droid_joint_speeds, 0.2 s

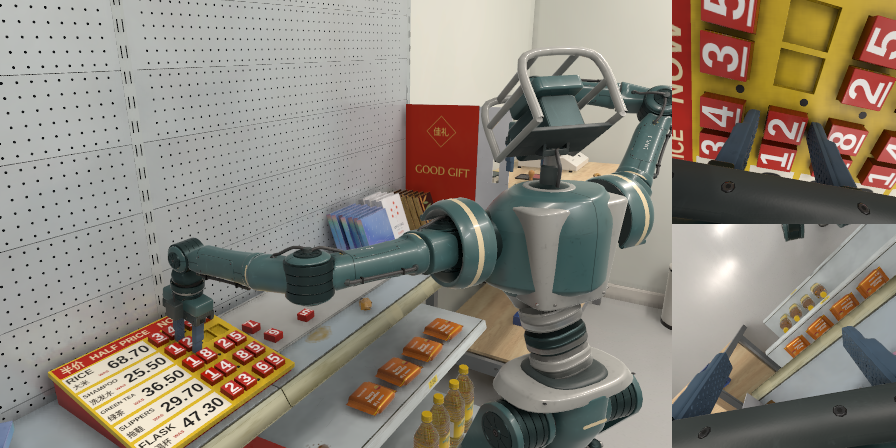R joints -17 136 49 105 139 -97 46, 347 -231 1262, 0 0 -100, 0 100 0, 110. L joints 83 101 -86 69 -88 78 -91, 284 731 988, 14 9 -99, -84 -51 -17, 50. Torso joints 424. Base. Camera -777 798 1561, 89 -35 -30, -38 -92 -4

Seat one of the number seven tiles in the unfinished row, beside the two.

[0.01, -0.01, 0.00, 0.01, 0.00, 0.00, 0.00, 0.00, 0.03, 0.05, 0.24, 0.12, -0.11, 0.25, 0.07, 0.55, 0.000, 0.000, 0.000, 0.00]
